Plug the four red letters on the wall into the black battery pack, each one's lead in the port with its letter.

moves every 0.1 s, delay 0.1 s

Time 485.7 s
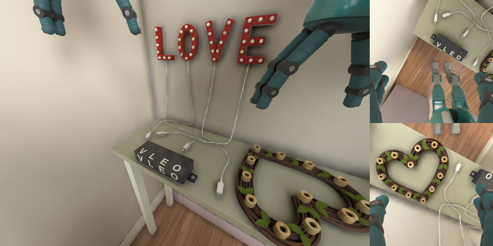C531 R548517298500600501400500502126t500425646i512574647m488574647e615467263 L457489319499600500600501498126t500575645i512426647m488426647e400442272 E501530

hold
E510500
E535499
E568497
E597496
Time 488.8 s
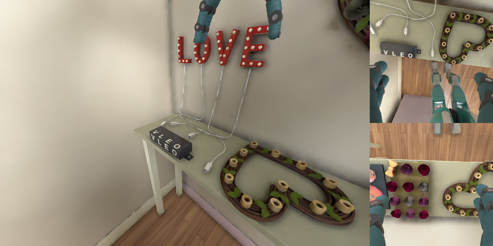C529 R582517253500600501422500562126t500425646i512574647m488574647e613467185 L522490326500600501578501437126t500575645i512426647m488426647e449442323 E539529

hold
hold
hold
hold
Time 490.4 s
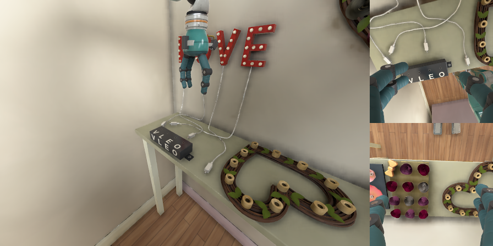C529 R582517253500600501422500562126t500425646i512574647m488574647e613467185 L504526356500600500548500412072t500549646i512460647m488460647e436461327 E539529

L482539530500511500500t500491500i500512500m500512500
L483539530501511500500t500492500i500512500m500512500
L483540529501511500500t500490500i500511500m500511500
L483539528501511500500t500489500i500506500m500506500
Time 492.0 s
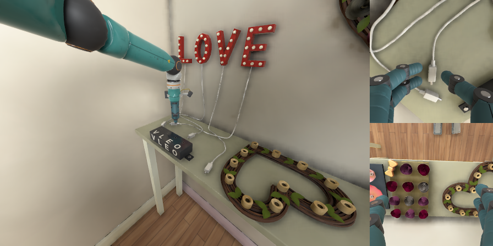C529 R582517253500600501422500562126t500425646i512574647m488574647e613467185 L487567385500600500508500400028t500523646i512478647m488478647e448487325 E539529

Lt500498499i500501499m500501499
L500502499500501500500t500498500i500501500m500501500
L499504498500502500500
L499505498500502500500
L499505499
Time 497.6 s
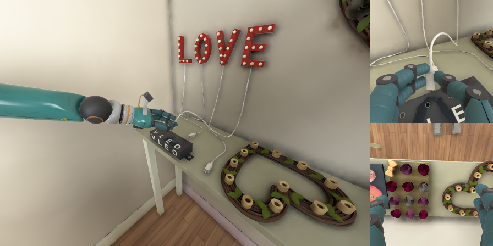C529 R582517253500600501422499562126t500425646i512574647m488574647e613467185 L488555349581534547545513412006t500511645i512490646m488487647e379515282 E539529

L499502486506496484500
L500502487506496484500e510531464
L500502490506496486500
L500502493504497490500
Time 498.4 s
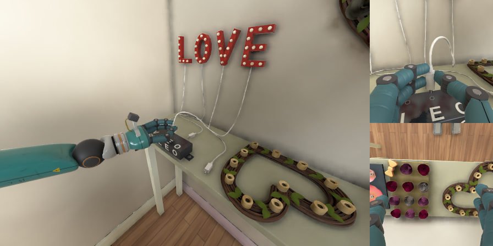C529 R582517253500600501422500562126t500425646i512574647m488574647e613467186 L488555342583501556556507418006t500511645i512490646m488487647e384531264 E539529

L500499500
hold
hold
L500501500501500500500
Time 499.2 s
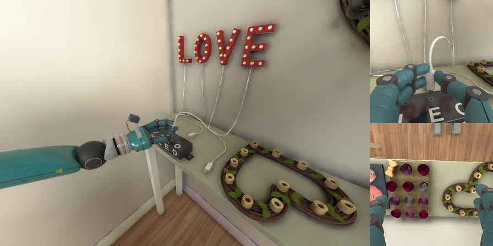C529 R582517253500600501422500562126t500425646i512574647m488574647e613467186 L489556342583498556556507418006t500511645i512490646m488487647e386532265 E539529

L500505500501500500500
L499507500
L500506500
L500504501e500499505
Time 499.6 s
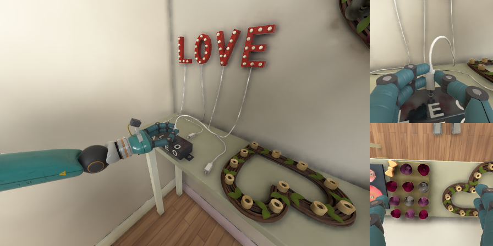C529 R582517253500600501422500562126t500425646i512574647m488574647e613468185 L489559342583498556556508418006t500511645i512490646m488487647e386532266 E539529

L500504500e499497506
L499505500e500498504
L499505500e501499502
L499507499e501501501
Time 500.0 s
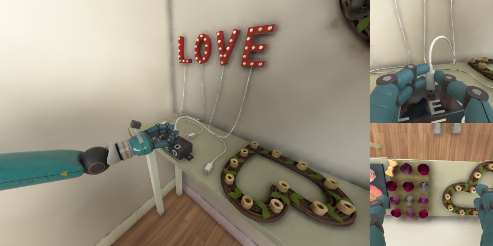C529 R582517253500600501422500562126t500425646i512574647m488574647e613467185 L489561342583497556556508418006t500511645i512489646m488487647e386531268 E539529

L499508499e501501501
L499509500
L499510500
L499511499
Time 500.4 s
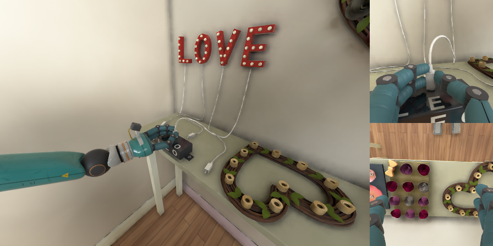C529 R582517253500600501422500562126t500425646i512574647m488574647e613467186 L489562342583497556556508418006t500511645i512489646m488487647e387532268 E539529

L499511500
L499512500
hold
hold
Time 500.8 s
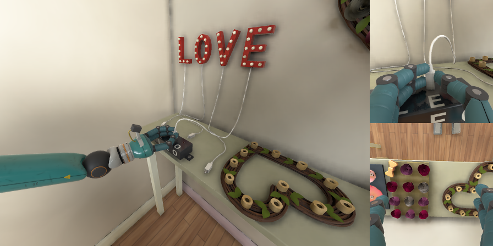C529 R582518253500600501422499562126t500425646i512574647m488574647e613468186 L489563342583495556556508418006t500511645i512489646m488487647e387532269 E539529

L499512499
L499514499
L499516499
L498518499
L498519499
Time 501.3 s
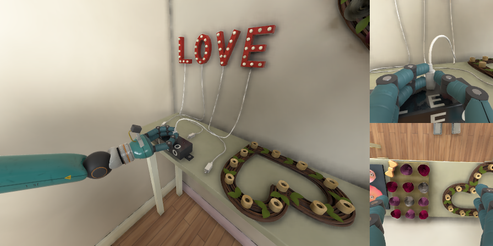C529 R582517253500600501422499562126t500425646i512574647m488574647e613468186 L489563342583494556556509418006t500511645i512489646m488487647e388532269 E539529

hold
hold
L499517500
L499509500
L499501500
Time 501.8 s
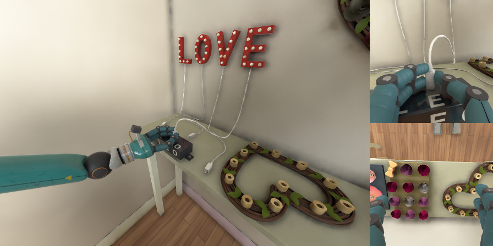C529 R582518253500600501422499562126t500425646i512574647m488574647e613468186 L489563342583494556556509418006t500511645i512489646m488487647e387532269 E539529

L500499500
L500499500
hold
hold
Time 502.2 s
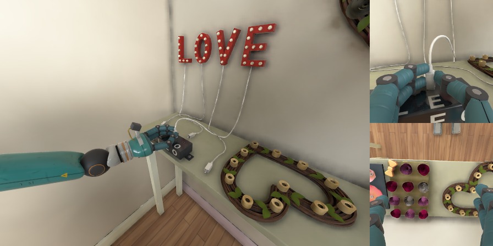C529 R582517253500600501422500562126t500425646i512574647m488574647e613467185 L489562342583498556556508418006t500511645i512489646m488487647e386531268 E539529

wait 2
Lt500479489i500516492m500518492
Lt500492495i500506496m500507496
L500501500t500507500i500493500m500496499
Lt500512501i500489501m500491500
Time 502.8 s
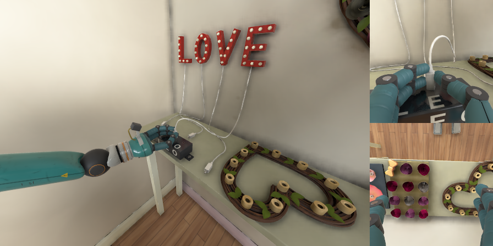C529 R582517253500600501422500562126t500425646i512574647m488574647e613467185 L489562342583498556556508418008t500512644i512488646m488486646e386531268 E539529

Lt500513501i500488501m500491500
L499501499t500509501i500492501
Lt500503500i500497500m500497500
L496499498
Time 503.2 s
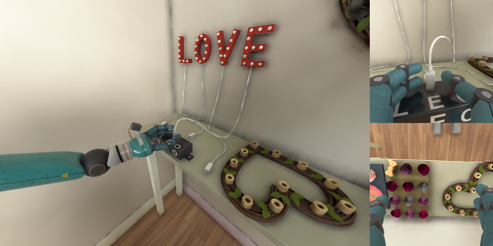C529 R582517253500600501422500562126t500425646i512574647m488574647e613467185 L489562342583498556556508418030t500524645i512478647m488478646e386531268 E539529

L492496495t500499500
L489493495498499503500
L488490498495499506500
L488489502492499509500
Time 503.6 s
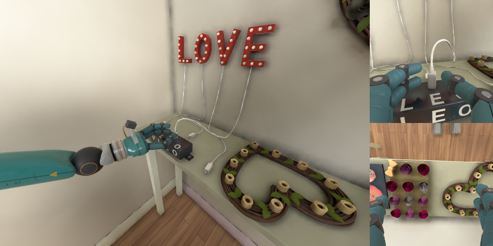C529 R582517253500600501422500562126t500425646i512574647m488574647e613467185 L485559340582503557557508418029t500523645i512478647m488478646e381528265 E539529

L489489506490499512500
L490489508489499513500
L492488511488498513500
L495489513488498514500
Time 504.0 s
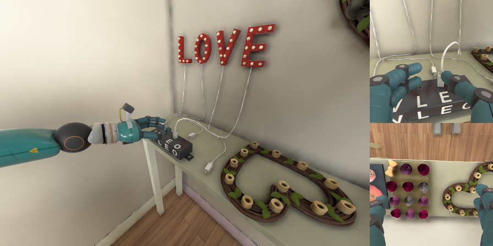C529 R582517253500600501422500562126t500425646i512574647m488574647e613467185 L480554344578527556557505418029t500523645i512478647m488478646e378526262 E539529

L498490516488499514500
L501492518488499514500
L505493519488498514500
L508494519489498514500
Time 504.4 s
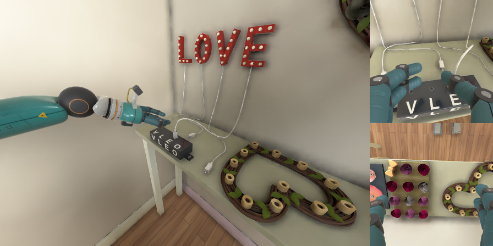C529 R582517253500600501422500562126t500425646i512574647m488574647e613467185 L480551351568552551559502419029t500523645i512478647m488478646e382524274 E539529

L511496519489498514500
L513498518488498514500
L515499517488498514500
L517502514488498514500
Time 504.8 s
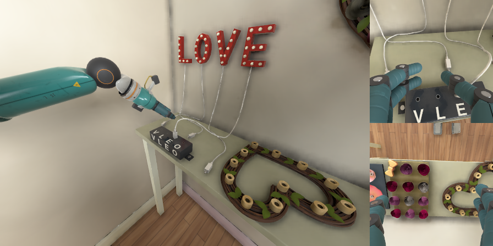C529 R582517253500600501422500562126t500425646i512574647m488574647e613467185 L485550359554573542561501421029t500523645i512478647m488478646e392519293 E539529

L519505512489499514500
L520508509489499514500
L521511506489498514500
L522514502488498514500
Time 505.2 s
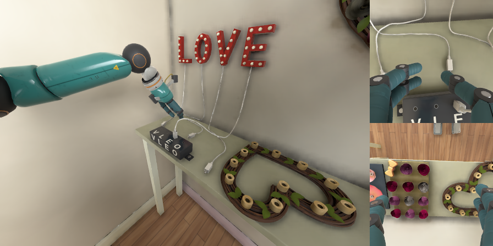C529 R582517253500600501422500562126t500425646i512574647m488574647e613467185 L493553363536588529563500422028t500523645i512478647m488478646e409515307 E539529

L522516500488498514500
L521516498489498513500
L520517496489498513500
L518517495489499513500
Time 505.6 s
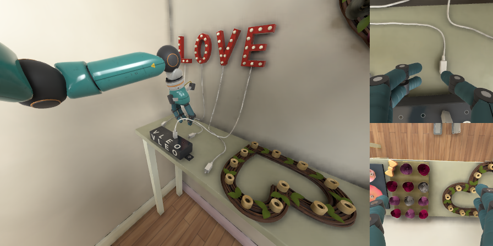C529 R582517253500600501422500562126t500425646i512574647m488574647e613467185 L502561362517598513565499424028t500523645i512478647m488478646e429513315 E539529

L516516495490499512500
L512513496492499510500
L508509497495499507500
L505506498
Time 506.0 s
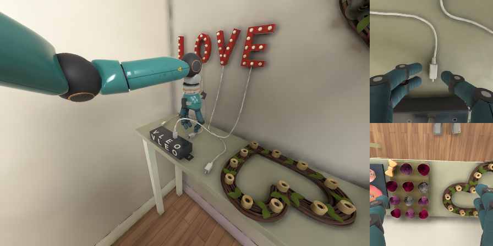C529 R582517253500600501422500562126t500425646i512574647m488574647e613467185 L507566360502600501567500425028t500523645i512478647m488478646e444511317 E539529

L502504499499500502500
hold
hold
hold
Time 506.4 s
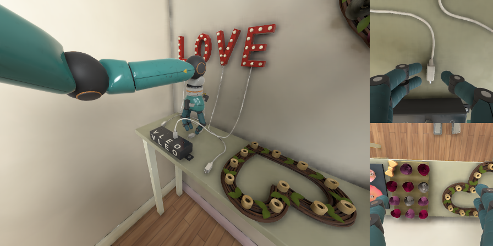C529 R582517253500600501422500562126t500425646i512574647m488574647e613467185 L507567359500600500567500425028t500523645i512478647m488478646e446510317 E539529

L501505501
L501510502500499499500t500494498i500505499m500504499
L501511501t500498500i500502500m500503500
L500510500t500494498i500505499m500505499
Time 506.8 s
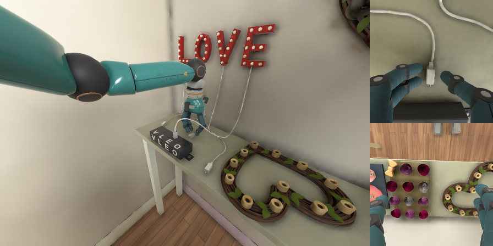C529 R582517253500600501422500562126t500425646i512574647m488574647e613467185 L508570360501600500567500426023t500520644i512480646m488480646e447511316 E539529

L500508500t500501501i500500501m500501501
L500506500t500495499i500505499m500503499
Lt500502502i500499501m500499501
Lt500502501i500499500
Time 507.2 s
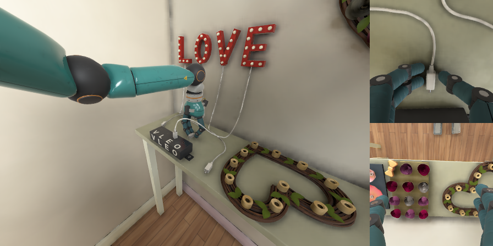C529 R582517253500600501422500562126t500425646i512574647m488574647e613467185 L508573360501600500567500426018t500518645i512483646m488482646e447512316 E539529

Lt500503501
Li500497500
Lt500495500i500504500m500503500
Lm500504500
Lt500495500
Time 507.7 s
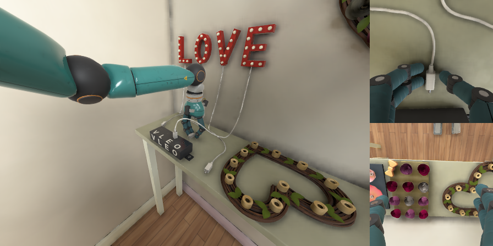C529 R582517253500600501422500562126t500425646i512574647m488574647e613467185 L508573360501600500567500426020t500519646i512482646m488482646e447512316 E539529

Lt500495500i500505500m500505500
Lt500495500i500505500m500504500
Lt500495500m500505500
Lt500500499i500505500m500499500
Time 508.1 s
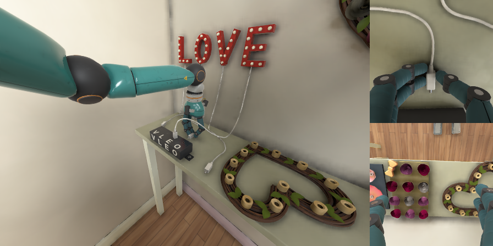C529 R582517253500600501422500562126t500425646i512574647m488574647e613467185 L508573360501600500567500426010t500514646i512488647m488486647e447512316 E539529

Lt500494498i500503499m500504499
Lt500485493i500510495m500511495
Lt500476488i500516492m500518492
Lt500475486i500518491m500520491
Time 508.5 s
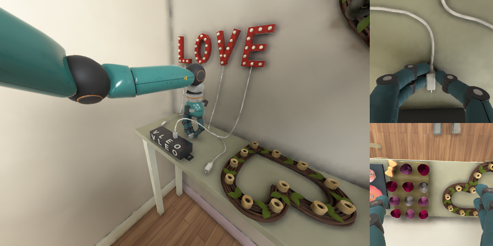C529 R582517253500600501422500562126t500425646i512574647m488574647e613467185 L508573360501600500567500426007t500512645i512489646m488487646e447512316 E539529

hold
hold
L500494500e501501499
L499488500
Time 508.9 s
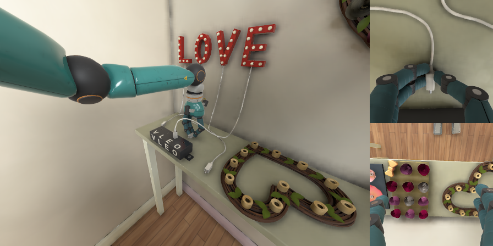C529 R582517253500600501422500562126t500425646i512574647m488574647e613467185 L508573360500600500567500426006t500511645i512489646m488487646e447512315 E539529

L496483501503500497500
L492482503505501494500
L488482504508501490500
L486482504511501486500
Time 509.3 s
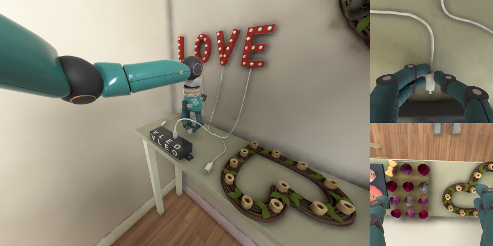C529 R582517253500600501422500562126t500425646i512574647m488574647e613467185 L506565361507600506567500425006t500511644i512489646m488487646e437513316 E539529

L483482504512502485500
L482481505512502485500
L482483504512502485500e455506484
L481484503512502485500e457507481
